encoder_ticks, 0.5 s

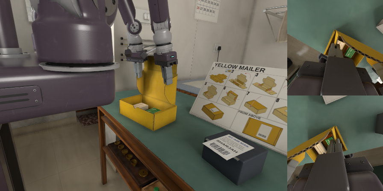R joints -30 24 28 95 -22 23 56, 447 -1 191, 24 -3 -97, -12 -99 0, 6. L joints -6 5 44 103 -25 17 53, 415 180 191, 20 10 -97, 42 -91 -1, 4. Torso joints 737. Base. Camera -12 -483 328, 55 78 -30, 83 -56 4
1706,2321,2365,3131,1800,2312,2686,6,1980,2110,2554,3221,1769,2245,2654,4,737,0,0,2048

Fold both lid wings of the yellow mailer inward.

1776,2325,2327,3202,1994,2236,2166,26,2068,2195,2398,3358,2075,2138,1998,26,737,0,0,2048
